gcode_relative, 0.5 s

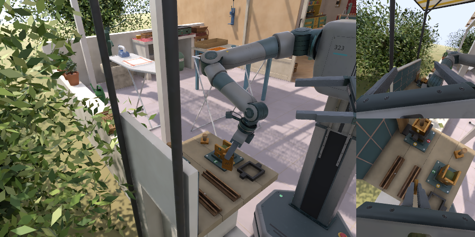R 537 -230 948, 13 -31 -94, -94 -35 -1, 12. L 567 20 1322, 49 -86 -12, -81 -51 30, 128. Camera 1176 265 1583, -52 -70 -49, -79 61 -4

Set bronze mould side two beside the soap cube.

T1 G91 G1 X-65.0 Y-83.8 Z26.8 A0.2 B-0.5 C34.7 S0.0
T2 G91 G1 X0.0 Y0.1 Z0.0
